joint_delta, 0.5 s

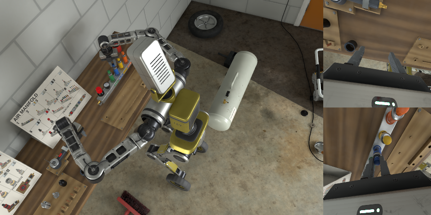R joints 95 30 -83 75 -88 100 -81, 530 -166 942, 1 0 -100, -81 -59 -1, 16. L joints 122 73 -110 104 101 -98 30, 399 375 958, 0 0 -100, 0 -100 0, 70. Torso joints 316. Base. Camera -395 591 2234, 32 -40 -86, -88 -46 -12

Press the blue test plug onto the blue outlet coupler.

R491501496501496492499484 L500498500498501500500500 B500500500
